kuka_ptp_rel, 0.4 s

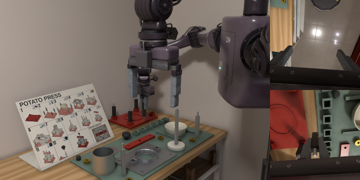R joints 79 82 -97 81 -71 1 40, 404 -549 123, 0 0 -100, -76 65 0, 15. L joints 167 51 -144 123 -82 42 -165, 377 277 423, 0 0 -100, -78 62 0, 110. Torso joints 863. Base. Camera 393 926 615, 4 -96 -26, -100 -4 -1

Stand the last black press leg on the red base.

R: PTP_REL {A1 -2.40, A2 0.87, A3 0.04, A4 -15.21, A5 1.23, A6 5.66, A7 -15.04}
R: GRIP(0.2)
